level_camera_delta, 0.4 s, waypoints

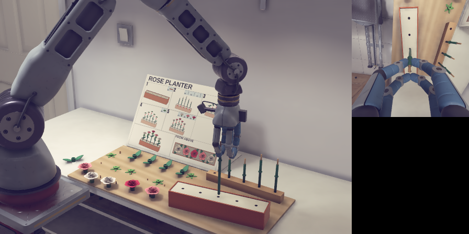R 143 588 1208, 0 100 -1, 42 1 91, 2, tips 18 -10 146, 18 8 146, -18 5 145, -18 -5 145. Base. Camera 802, 0 37 93, 100 0 0

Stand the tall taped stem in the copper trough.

R499510499500500500498t500513494i500481490m500484492r500516492 B500500500
